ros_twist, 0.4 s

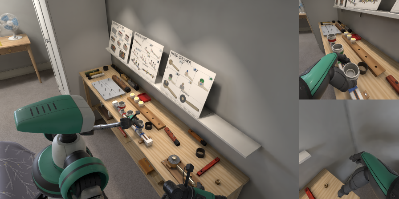R 499 -501 269, 72 25 -64, 34 -94 1, 96, tips 15 -12 123, 21 106 124, 4 106 125, -13 107 122, -28 104 102. L 543 189 111, 62 -9 -78, -16 -99 -1, 49, tips 16 -15 124, 25 -79 125, 7 -80 125, -10 -43 56, -22 -41 51. Base. Camera 9 -760 1096, 45 68 -58, 84 -54 1

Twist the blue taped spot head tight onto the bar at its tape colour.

right_twist: {linear: {x: 0.000, y: 0.000, z: 0.000}, angular: {x: 0.00, y: 0.00, z: 0.00}}
right_gripper: {position: 0.096}
right_thumb: {thumb_x: 0.000, thumb_y: 0.000, thumb_z: 0.000}
right_index: {index_x: 0.000, index_y: 0.000, index_z: 0.000}
right_middle: {middle_x: 0.000, middle_y: 0.000, middle_z: 0.000}
right_ring: {ring_x: 0.000, ring_y: 0.000, ring_z: 0.000}
right_little: {little_x: 0.000, little_y: 0.000, little_z: 0.000}
left_twist: {linear: {x: -0.001, y: 0.000, z: -0.013}, angular: {x: 0.00, y: 0.00, z: 0.00}}
left_gripper: {position: 0.035}
left_thumb: {thumb_x: 0.000, thumb_y: 0.000, thumb_z: 0.000}
left_index: {index_x: 0.000, index_y: 0.000, index_z: 0.000}
left_middle: {middle_x: 0.000, middle_y: 0.000, middle_z: 0.000}
left_ring: {ring_x: 0.000, ring_y: 0.000, ring_z: 0.000}
left_little: {little_x: 0.000, little_y: 0.000, little_z: 0.000}
cmd_vel: {linear: {x: 0.000, y: 0.000}, angular: {z: 0.000}}
